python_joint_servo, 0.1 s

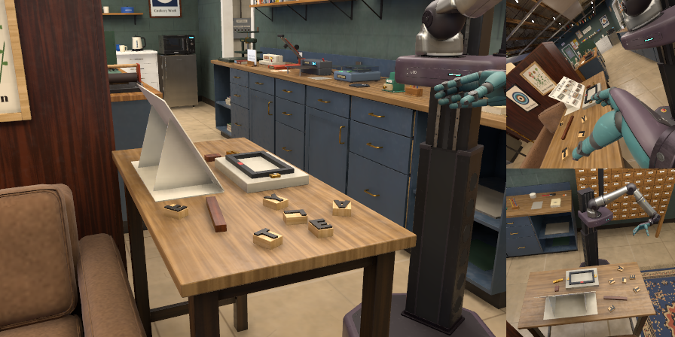R joints -60 67 -17 68 -38 102 -144, 490 222 304, 69 -65 -32, -68 -74 4, 96, tips 15 -12 123, 21 106 124, 4 106 125, -13 107 122, -28 104 102. Torso joints 899. Base. Camera 1482 612 450, -69 -66 -29, -69 72 -1
arm.servo_j([-1.045, 1.176, -0.292, 1.189, -0.661, 1.774, -2.517])
arm.gripper.move(0.096)
arm.move_thumb(0.015, -0.012, 0.123)
arm.move_index(0.021, 0.106, 0.124)
arm.move_middle(0.004, 0.106, 0.125)
arm.move_ring(-0.013, 0.107, 0.122)
arm.move_little(-0.028, 0.104, 0.102)
torso.move(0.899)
base.move(0.000, 0.000, 0.000)

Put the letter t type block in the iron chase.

arm.servo_j([-1.042, 1.179, -0.293, 1.184, -0.662, 1.775, -2.520])
base.move(0.035, 0.000, 0.000)
